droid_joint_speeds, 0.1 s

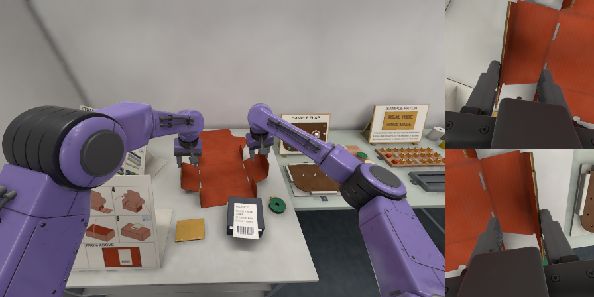R joints 86 25 99 67 -68 -118 73, 637 -173 118, 11 -15 -98, 12 -98 16, 50. L joints 132 -13 12 73 5 -66 49, 599 122 118, 8 17 -98, 12 -98 -16, 50. Torso joints 717. Base. Head -2 42. Camera 134 -3 620, 74 -3 -67, -4 -100 0

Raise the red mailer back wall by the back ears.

[-0.02, 0.06, 0.03, 0.03, 0.00, 0.04, -0.04, 0.46, 0.02, 0.04, 0.01, 0.05, -0.01, 0.06, -0.04, 0.47, 0.000, 0.000, 0.000, 0.00, 0.00, 0.00]
